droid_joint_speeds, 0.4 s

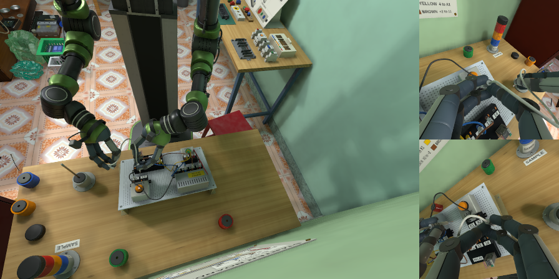R joints 1 -22 114 67 -62 71, 453 -100 165, 57 27 -77, -10 -91 -40, 0, tips 0 -6 144, 12 9 147, -12 0 144. L joints -10 -14 107 68 -75 42, 467 -5 192, 62 -53 -58, -55 -82 16, 0, tips 0 5 143, 12 -10 147, -12 -1 144. Torso joints 738. Base. Camera 733 119 801, -49 16 -86, 9 99 13

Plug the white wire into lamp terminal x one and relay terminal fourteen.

[-0.18, -0.34, -0.18, 0.08, 0.54, -0.78, 1.00, 0.000, 0.000, 0.000, 0.000, 0.000, 0.000, 0.000, 0.000, 0.000, -0.03, -0.04, -0.16, 0.08, 0.16, -0.27, 1.00, 0.000, 0.000, 0.000, 0.000, 0.000, 0.000, 0.000, 0.000, 0.000, 0.000, 0.000, 0.000, 0.000]
